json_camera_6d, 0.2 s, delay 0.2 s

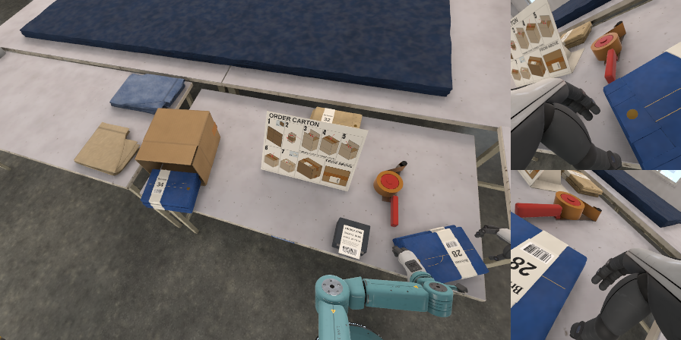R 830 273 904, -10 51 85, -13 -86 50, 63, tips 15 8 124, 21 86 125, 4 86 125. L 540 339 902, 30 42 86, 27 82 -50, 63, tips 15 -8 125, 21 -86 125, 4 -86 125. Base. Camera 1850, -11 -49 -87
{"right": {"position": [0.830, 0.273, 0.904], "rotation": [-0.987, 0.055, -0.152, -0.125, -0.857, 0.500], "gripper": 0.063, "thumb": [0.015, 0.008, 0.124], "index": [0.021, 0.086, 0.125], "middle": [0.004, 0.086, 0.125]}, "left": {"position": [0.540, 0.339, 0.902], "rotation": [0.912, -0.386, -0.136, 0.274, 0.823, -0.497], "gripper": 0.063, "thumb": [0.015, -0.008, 0.125], "index": [0.021, -0.086, 0.125], "middle": [0.004, -0.086, 0.125]}, "base": [0.000, 0.000, 0.000]}

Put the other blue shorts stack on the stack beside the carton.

{"right": {"position": [0.829, 0.299, 0.948], "rotation": [-0.987, 0.056, -0.151, -0.125, -0.857, 0.499], "gripper": 0.063, "thumb": [0.015, 0.008, 0.124], "index": [0.021, 0.086, 0.125], "middle": [0.004, 0.086, 0.125]}, "left": {"position": [0.551, 0.364, 0.946], "rotation": [0.912, -0.386, -0.138, 0.273, 0.824, -0.497], "gripper": 0.063, "thumb": [0.015, -0.007, 0.125], "index": [0.021, -0.086, 0.125], "middle": [0.004, -0.086, 0.125]}, "base": [0.000, 0.000, 0.000]}
